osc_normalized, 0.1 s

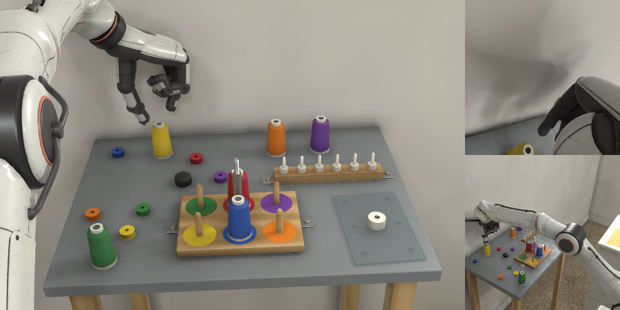R 858 -6 106, 1 -2 -100, 69 -72 2, 23, tips 22 35 176, 22 98 178, 9 61 105, -14 57 94, -30 55 85. Camera -87 -207 627, 83 6 -55, 4 -100 -5

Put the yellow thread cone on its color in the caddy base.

[0.000, 0.000, 0.000, 0.000, 0.000, 0.000, 0.67, 0.000, 0.000, 0.000, 0.000, 0.000, 0.000, 0.000, 0.000, 0.000, 0.000, 0.000, 0.000, 0.000, 0.000, 0.000]
